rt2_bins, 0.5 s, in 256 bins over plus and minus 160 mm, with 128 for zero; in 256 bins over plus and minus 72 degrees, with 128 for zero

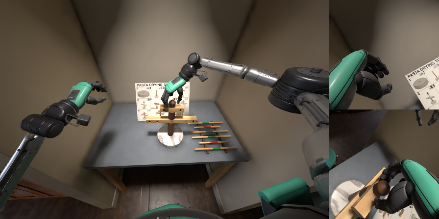R 522 -180 315, 1 -2 -100, -5 100 -2, 45, tips 15 17 125, 24 76 125, 6 77 126, -10 41 66, -21 39 60. L 547 134 402, 68 -39 -63, -61 19 -77, 20, tips 15 -30 125, 21 -64 125, 4 -64 125, -12 -65 122, -28 -67 109. Base. Head -15 40. Camera 93 -22 673, 72 -19 -67, -25 -97 1

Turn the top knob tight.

0 128 128 128 128 130 198 136 128 128 128 128 128 128 128 128 128 128 128 128 128 128 128 128 128 128 128 128 128 202 128 128 128 128 128 128 128 128 128 128 128 128 128 128 128 128 128 128 128 128
